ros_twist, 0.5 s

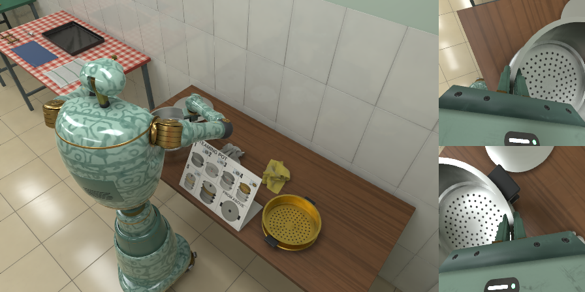R 543 -146 176, 34 24 -91, 53 -85 -2, 9. L 411 79 172, 44 23 -87, 51 -86 3, 9. Base. Camera -815 -674 1462, 67 18 -72, 25 -97 -1

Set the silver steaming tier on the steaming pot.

right_twist: {linear: {x: 0.000, y: 0.001, z: -0.009}, angular: {x: 0.00, y: 0.00, z: 0.00}}
right_gripper: {position: 0.000}
left_twist: {linear: {x: 0.000, y: 0.001, z: -0.009}, angular: {x: 0.00, y: 0.00, z: 0.00}}
left_gripper: {position: 0.000}
cmd_vel: {linear: {x: 0.000, y: 0.000}, angular: {z: 0.000}}
